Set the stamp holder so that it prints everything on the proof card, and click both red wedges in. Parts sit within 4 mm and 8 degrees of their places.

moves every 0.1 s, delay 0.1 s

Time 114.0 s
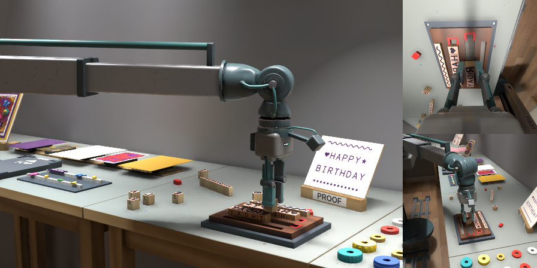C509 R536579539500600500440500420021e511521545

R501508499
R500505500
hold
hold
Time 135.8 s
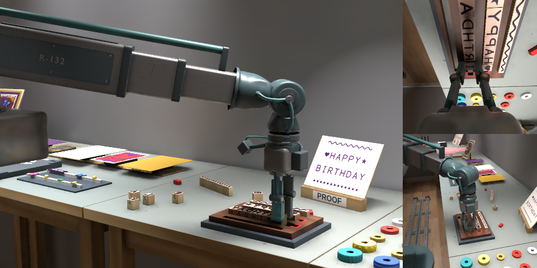C509 R540586536500600500561500579021e515524534

hold
hold
hold
hold
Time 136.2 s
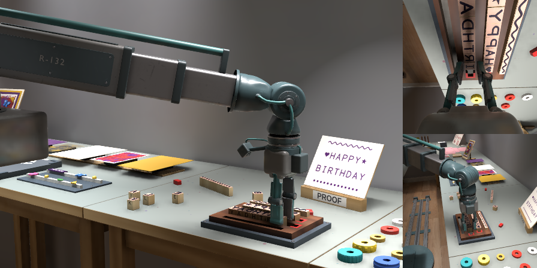C509 R540587536500600500561500579026e515525534

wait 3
R500493500
R500486501
R499481504500501500500
R499481509500503500507
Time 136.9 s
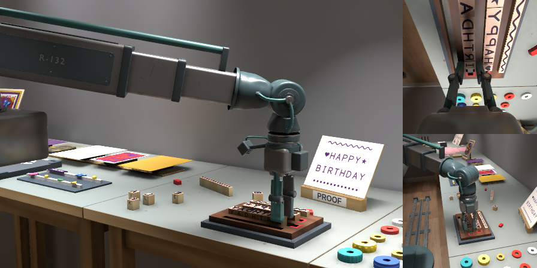C509 R540585536500600500561500579026e515524534

R498487521500508500500
R497493535500513500500
R494498550500518500500
R493500561500522500500
